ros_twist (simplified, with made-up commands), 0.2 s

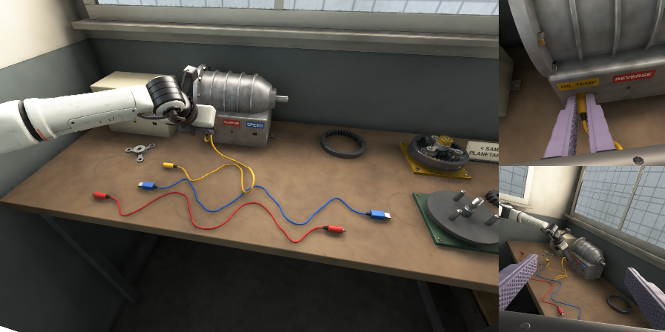R 316 -335 1205, 50 86 -7, 86 -49 14, 128. L 671 326 913, 68 8 -73, 12 -99 0, 13. Base. Head 18 42. Camera 150 25 1295, 71 22 -67, 30 -95 0

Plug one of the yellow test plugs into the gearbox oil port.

right_twist: {linear: {x: 0.000, y: 0.000, z: 0.000}, angular: {x: 0.00, y: 0.00, z: 0.00}}
right_gripper: {position: 0.128}
left_twist: {linear: {x: 0.000, y: 0.000, z: 0.000}, angular: {x: 0.00, y: 0.00, z: 0.00}}
left_gripper: {position: 0.030}
cmd_vel: {linear: {x: -0.002, y: 0.000}, angular: {z: 0.00}}
head: {pan: 0.00, tilt: 0.00}
